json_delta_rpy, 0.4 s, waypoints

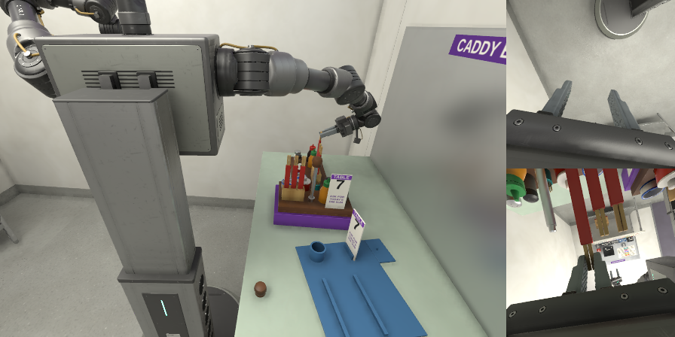R 452 -579 1075, 7 90 -42, -100 8 1, 12. L 409 238 1280, 0 0 -100, -86 51 0, 60. Base. Camera -584 -275 1507, 86 1 -51, 1 -100 0

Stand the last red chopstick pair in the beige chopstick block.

{"right": {"position": {"x": -0.3, "y": 0.2, "z": -10.7}, "rotation": {"roll": -0.3, "pitch": 0.5, "yaw": -0.5}, "grip": 0.00}, "left": {"position": {"x": 0.1, "y": 0.2, "z": -0.1}}, "base": {"forward": 0.0, "left": 0.0, "turn_left": 0.1}}
